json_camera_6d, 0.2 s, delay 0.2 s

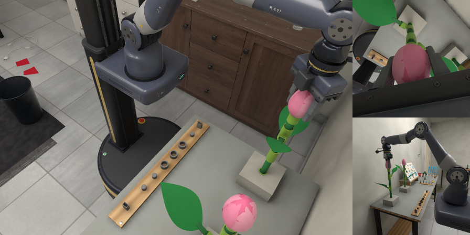R 302 -25 631, -2 66 75, 31 72 -62, 54. Base. Camera 850, 2 -64 -77
{"arm": {"position": [0.302, -0.025, 0.631], "rotation": [0.951, -0.218, 0.219, 0.309, 0.722, -0.619], "gripper": 0.054}, "base": [0.000, 0.000, 0.000]}

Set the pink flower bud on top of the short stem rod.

{"arm": {"position": [0.302, -0.023, 0.633], "rotation": [0.954, -0.211, 0.215, 0.300, 0.725, -0.620], "gripper": 0.070}, "base": [0.000, 0.000, 0.000]}
